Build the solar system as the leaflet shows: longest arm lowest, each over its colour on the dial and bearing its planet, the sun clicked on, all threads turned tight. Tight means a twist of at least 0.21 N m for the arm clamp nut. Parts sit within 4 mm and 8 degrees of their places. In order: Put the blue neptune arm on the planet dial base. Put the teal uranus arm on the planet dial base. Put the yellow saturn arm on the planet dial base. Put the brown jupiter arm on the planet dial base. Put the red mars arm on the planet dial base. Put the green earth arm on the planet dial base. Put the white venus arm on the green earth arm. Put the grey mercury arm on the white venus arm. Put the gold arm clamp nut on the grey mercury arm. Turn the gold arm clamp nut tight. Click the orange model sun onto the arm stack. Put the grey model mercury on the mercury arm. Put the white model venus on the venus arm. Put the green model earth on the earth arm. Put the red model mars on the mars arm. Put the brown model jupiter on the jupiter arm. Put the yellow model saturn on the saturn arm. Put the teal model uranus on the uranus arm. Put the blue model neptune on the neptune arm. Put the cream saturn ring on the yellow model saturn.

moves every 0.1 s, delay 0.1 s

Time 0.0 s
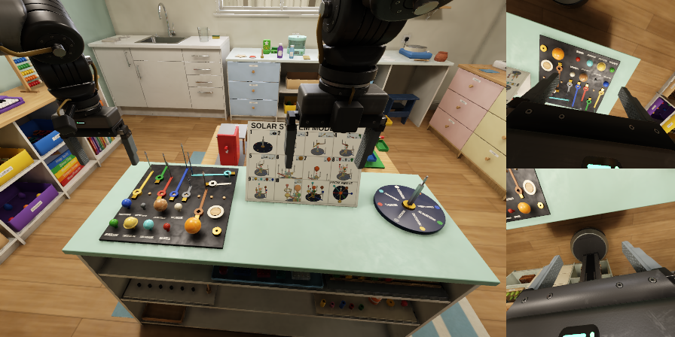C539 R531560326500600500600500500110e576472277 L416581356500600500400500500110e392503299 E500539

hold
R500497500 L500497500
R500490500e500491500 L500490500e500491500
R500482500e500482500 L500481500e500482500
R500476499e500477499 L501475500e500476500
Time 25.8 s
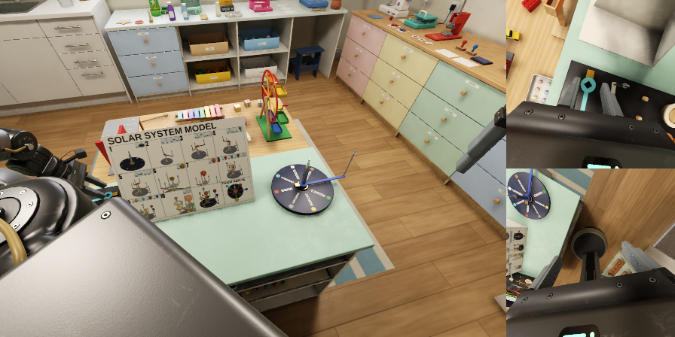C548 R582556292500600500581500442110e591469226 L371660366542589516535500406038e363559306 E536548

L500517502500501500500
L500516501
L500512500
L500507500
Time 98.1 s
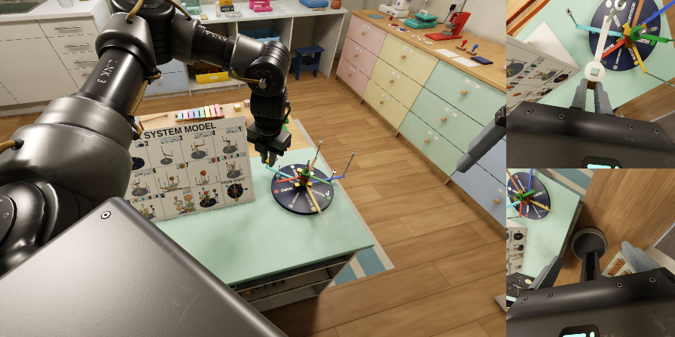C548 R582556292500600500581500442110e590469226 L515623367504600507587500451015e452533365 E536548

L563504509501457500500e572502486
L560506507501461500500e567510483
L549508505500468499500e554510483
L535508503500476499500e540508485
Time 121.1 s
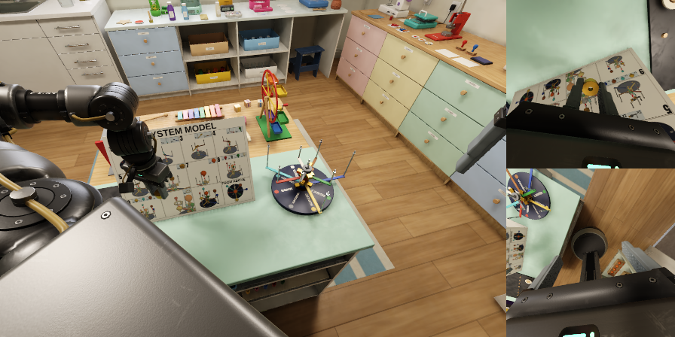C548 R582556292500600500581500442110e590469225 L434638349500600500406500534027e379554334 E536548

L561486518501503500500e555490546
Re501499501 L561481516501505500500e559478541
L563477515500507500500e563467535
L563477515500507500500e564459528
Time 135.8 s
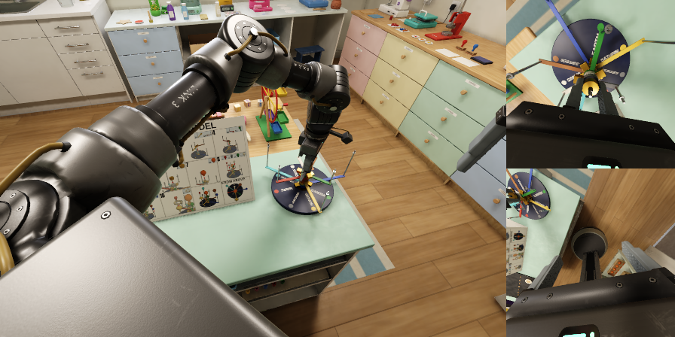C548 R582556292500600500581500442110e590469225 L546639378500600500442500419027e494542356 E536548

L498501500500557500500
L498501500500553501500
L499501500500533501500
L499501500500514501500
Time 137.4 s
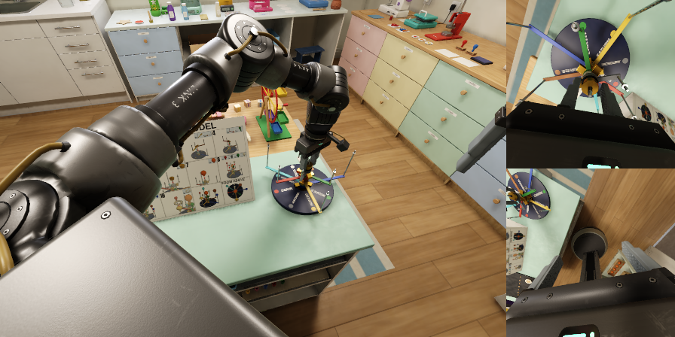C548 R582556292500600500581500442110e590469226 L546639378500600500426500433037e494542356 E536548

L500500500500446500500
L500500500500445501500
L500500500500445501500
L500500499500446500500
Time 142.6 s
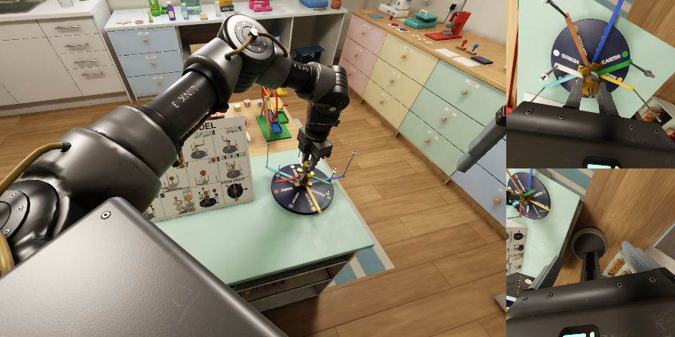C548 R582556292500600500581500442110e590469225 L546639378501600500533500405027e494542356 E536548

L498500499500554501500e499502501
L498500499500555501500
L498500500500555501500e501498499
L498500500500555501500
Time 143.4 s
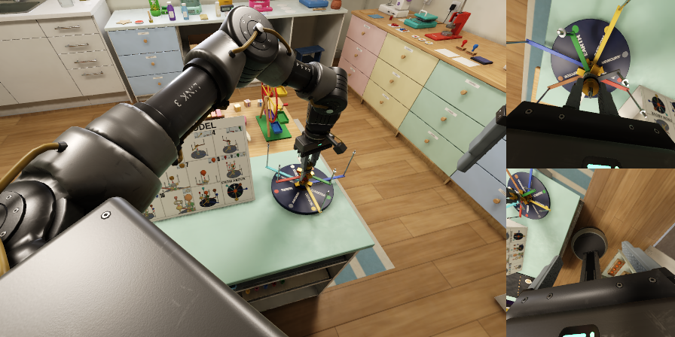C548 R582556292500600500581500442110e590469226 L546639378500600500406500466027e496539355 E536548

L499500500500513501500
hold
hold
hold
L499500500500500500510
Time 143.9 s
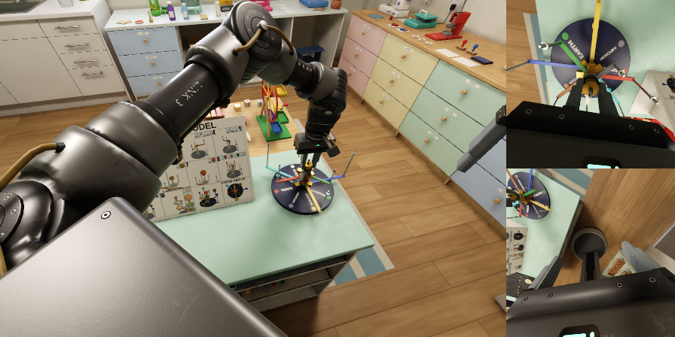C548 R582556292500600500581500442110e590469225 L546639378500600500401500486027e497537354 E536548

hold
hold
hold
L500500500500488501500
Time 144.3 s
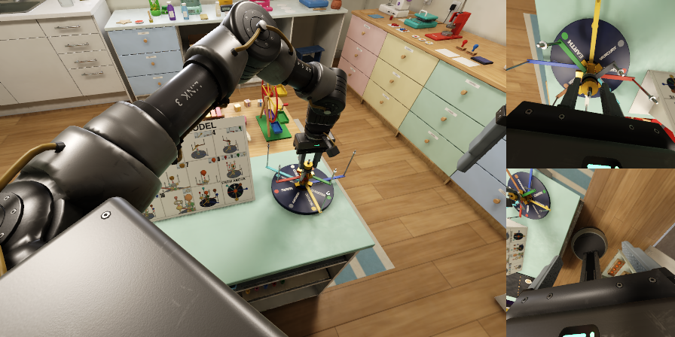C548 R582556292500600500581500442110e590469225 L546639378500600500401500486037e497537354 E536548

L500500500500467501500
L500500500501451500500
L500500501501446500500
L500500500500446500500
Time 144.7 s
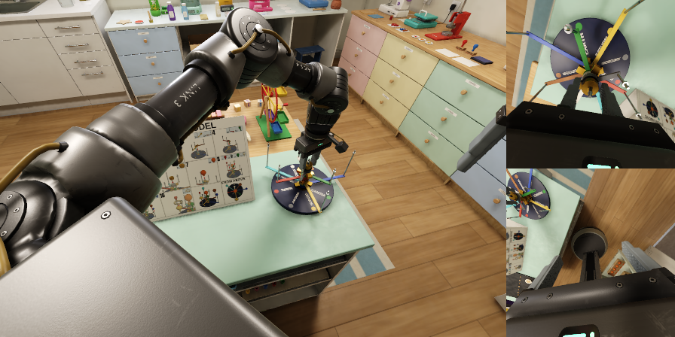C548 R582556292500600500581500442110e590469226 L546639378500600500419500441037e495540355 E536548

L500499500500445500500
L500500499500445500500
L500500500501446500500
L500500500500446500500
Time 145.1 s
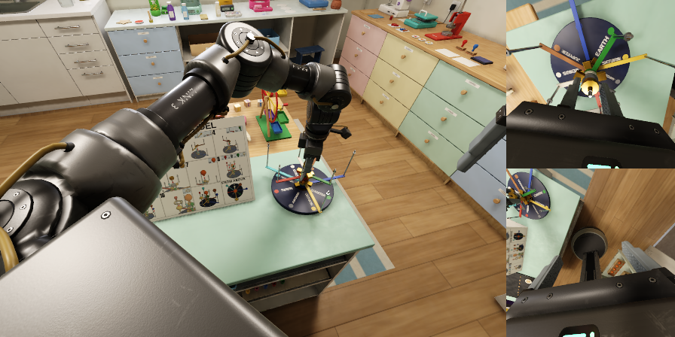C548 R582556292500600500581500442110e590469226 L546639378500600500485500401037e494545357 E536548

L500500500500445500500
L500500500500446500500e498508502
L500500500501446500500e499503501
L500500500501445500500e500499500
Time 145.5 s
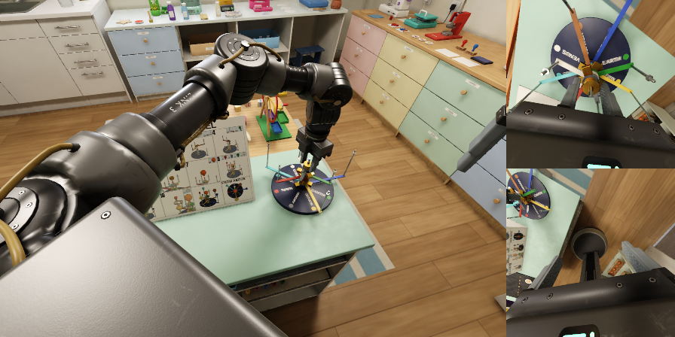C548 R582556292500600500581500442110e590469225 L546639378500600500559500419037e493549358 E536548

L500500499500445500500e500498501
L500500499500445500500
L500500499500445500500e500500499
L500499500500446500500
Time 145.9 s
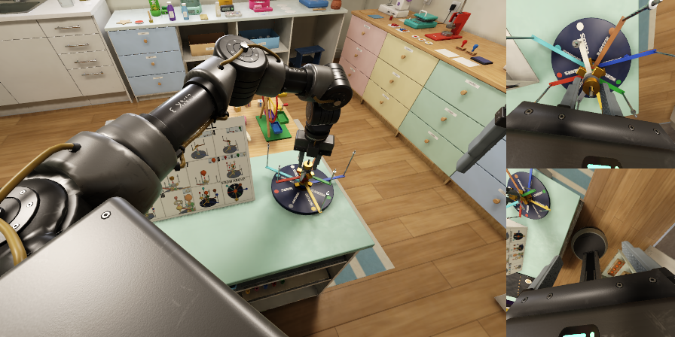C548 R582556292500600500581500442110e590469226 L546640378500600500599500485037e492550358 E536548

L500499500500446500500e500500500
L500500500500445500500e500499501
L500500500500445500500e500497500
L500500500500446500500e500499501
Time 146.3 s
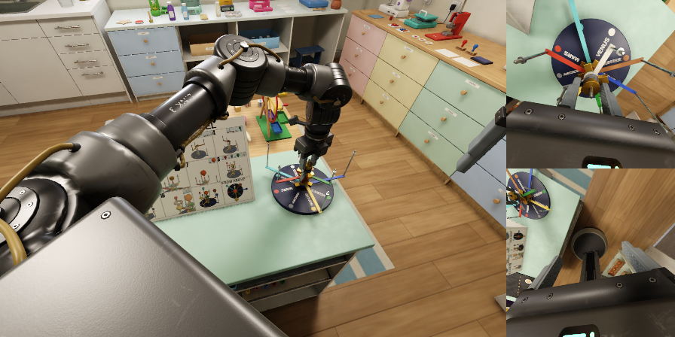C548 R582556292500600500581500442110e590469226 L546639378500600500580500560037e492550358 E536548

L500500500500446500500e501498498
L500500500500445500500
L500500499500446500500e500500500
L500500500500446500500e500498501
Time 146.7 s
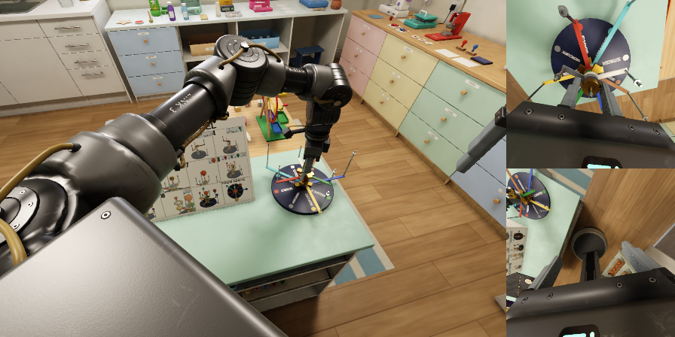C548 R582556292500600500581500442110e590469226 L546640378500600500515500599037e492550358 E536548

L500499500500446500500
L500500499500445500500e500500500
L500499500500444500500
L500500500500457500500
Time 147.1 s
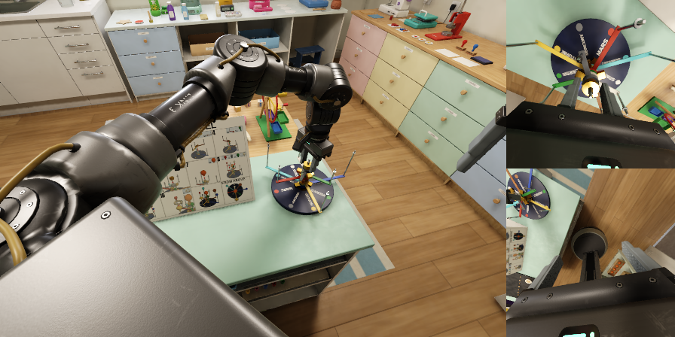C548 R582556292500600500581500442110e590469225 L546639378500600500441500580037e492550358 E536548

L499501500500478500500
L500500500
hold
L500500499500501500479
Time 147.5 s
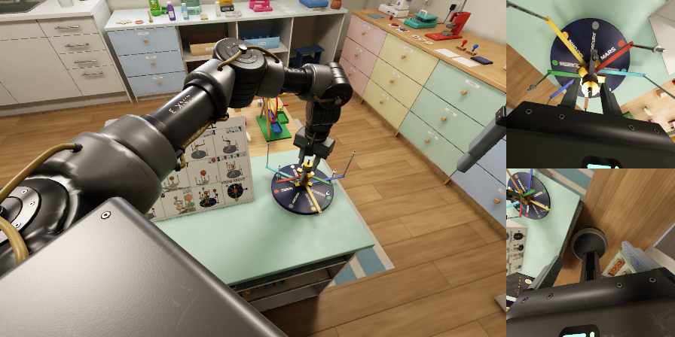C548 R582556292500600500581500442110e590469225 L546640378500600500420500560037e492551358 E536548

hold
L500500500500500500500
hold
hold
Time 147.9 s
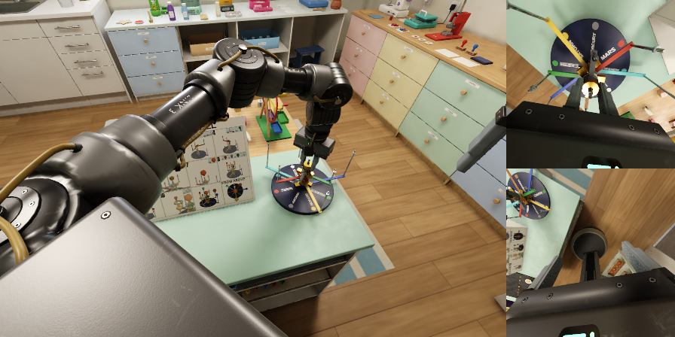C548 R582556292500600500581500442110e590469226 L546640378500600500420500560027e492551358 E536548

hold
L500500500500512500500
L500500500500533500500e501490500
L500500500500549500500
L500500500500554500500
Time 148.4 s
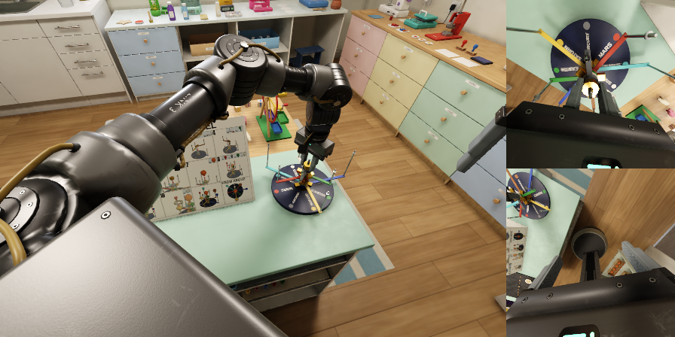C548 R582556292500600500581500442110e590469226 L546640378500600500441500581027e492550358 E536548

L500500500500555500500
L500500500500556500500e504487497
L500500500500556501500
L500500499500555501500e504491497
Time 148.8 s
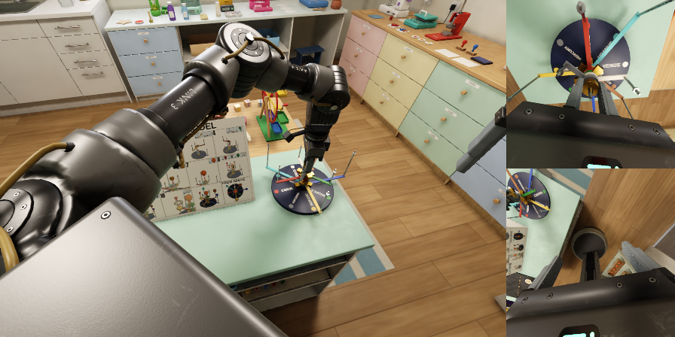C548 R582556292500600500581500442110e591469226 L546640378500600500517500599027e493545357 E536548

L500500499500554500500e501497499
L500500499500555500500e501498499
L500500499500555500500e502501499
L500500498500556501500e501503500
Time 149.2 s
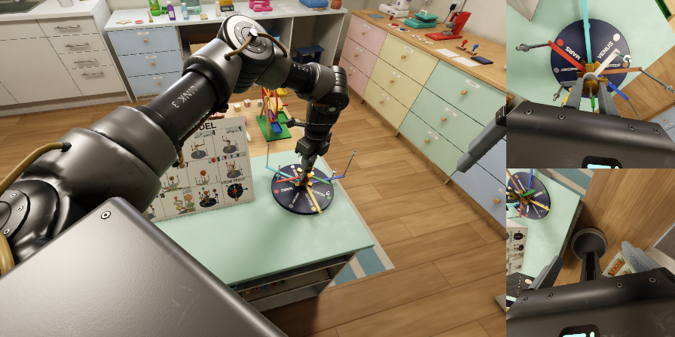C548 R582556292500600500581500442110e590469225 L546639378500600500581500558027e494542356 E536548

L500500498500556501500
L499500498499555500500e500499500
L499500498499555501500e500501500
L499500498500555501500e500502500
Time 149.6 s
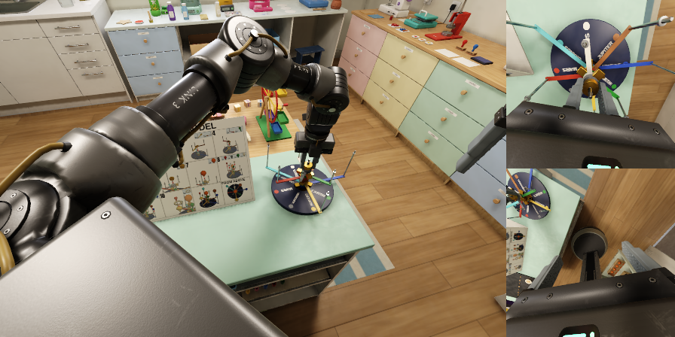C548 R582556292500600500581500442110e590469226 L546640378500600500599500483027e494543356 E536548

L499500498500555501500e500501500
L498500498500555501500e500500500
L498500498500556501500e500499500
L498500499500555501500e500499500
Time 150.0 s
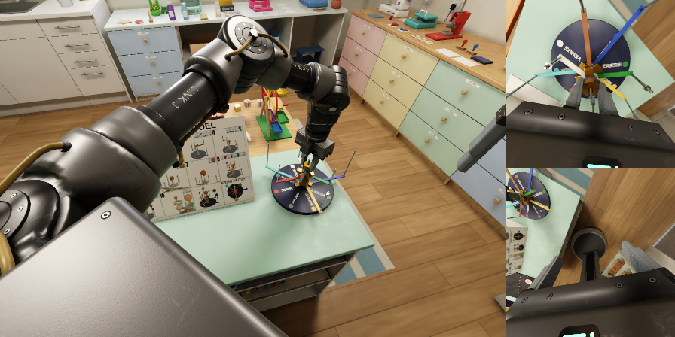C548 R582556292500600500581500442110e590469225 L546640378500600500557500418027e494543356 E536548

L498500499500555501500e500500500
L498500499500555501500e499502501
L498500499500555501500e499502501
L498500499500555501500
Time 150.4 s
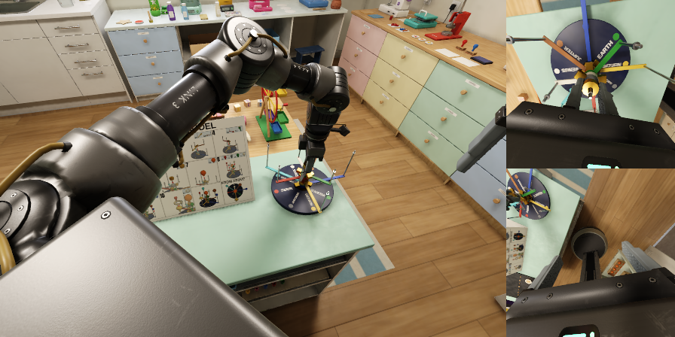C548 R582556292500600500581500442110e590469225 L546640378501600500482500402027e494543356 E536548

L498500500500555501500e500499500
L498500500500555501500
L498500500500555501500
L498500500500555500500
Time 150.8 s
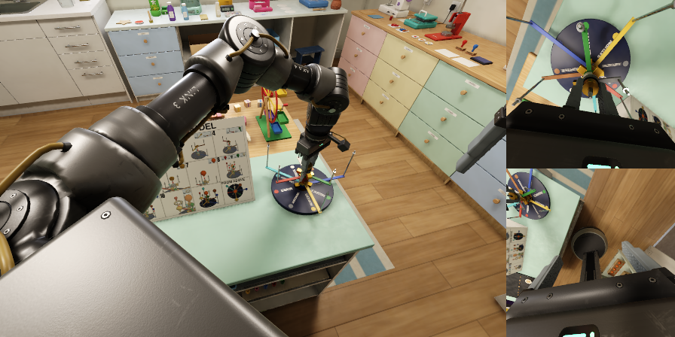C548 R582556292500600500581500442110e590469226 L546640378500600500417500444027e495542356 E536548

L498500501500543500500
L499500501500522501500
hold
L499500501
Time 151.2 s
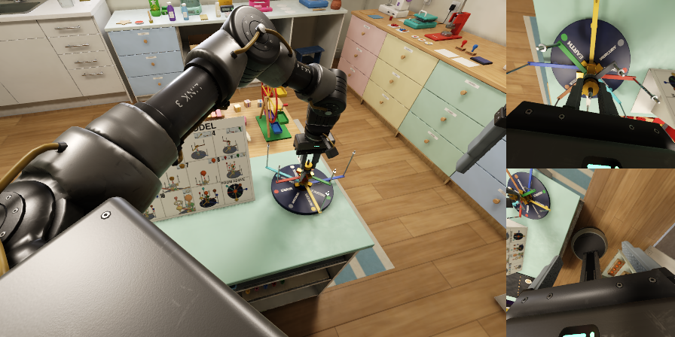C548 R582556292500600500581500442110e590469226 L546640378500600500400500490027e496539355 E536548

hold
L499500501500500500510
hold
hold
hold
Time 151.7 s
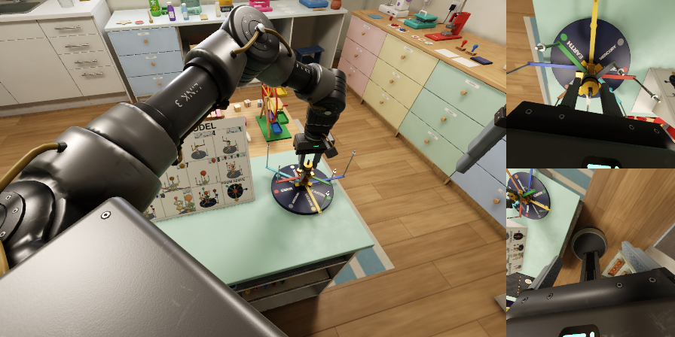C548 R582556292500600500581500442110e590469226 L546640378501600500400501490037e496539355 E536548

L500500499500496501500
L500500499500478501500
L500500499500458500500
L500500500501448500500
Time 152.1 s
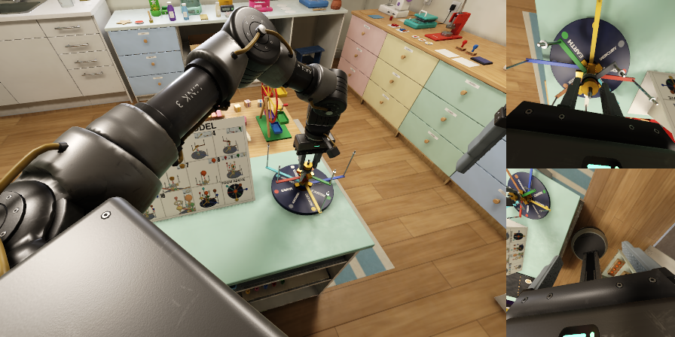C548 R582556292500600500581500442110e590469226 L546640378500600500402500478037e496540355 E536548

L500500501501445500500
L500500500500446500500
L500500500500445500500
L500500500500445500500
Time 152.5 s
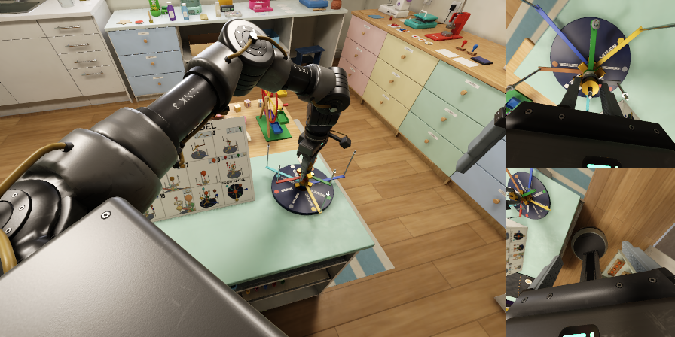C548 R582556292500600500581500442110e591469226 L546640378500600500444500417037e494545357 E536548

L500500500500445500500
L500500500500445500500
L500500500501445500500e498506502
L500500499501446500500e499501500
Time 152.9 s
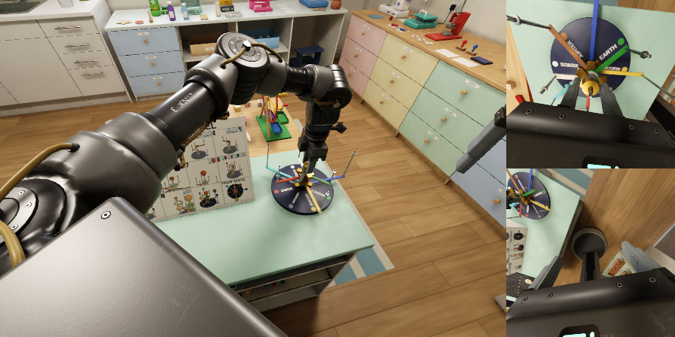C548 R582556292500600500581500442110e590469226 L546640378500600500520500402037e493550358 E536548

L500499500500445500500
L500499500500445500500e500500501
L500500500500445500500e501497500
L500500499500446500500e500499499
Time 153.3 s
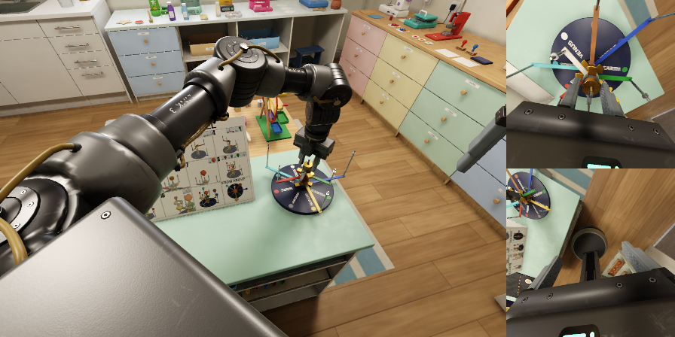C548 R582556292500600500581500442110e590469226 L546640378500600500584500445037e492550358 E536548

L500500499500446500500e500500499
L500500500500445500500
L500499500500445500500e500498500
L500500500500445500500
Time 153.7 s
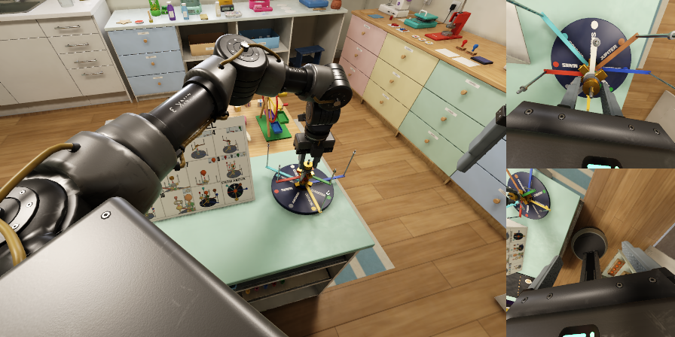C548 R582556292500600500581500442110e590469225 L546640378500600500598500519037e492550358 E536548

L500500500500446500500e500500499
L500500499500445500500e501497499
Re500498501 L500499500500445500500
L500500500500446500500e500500501
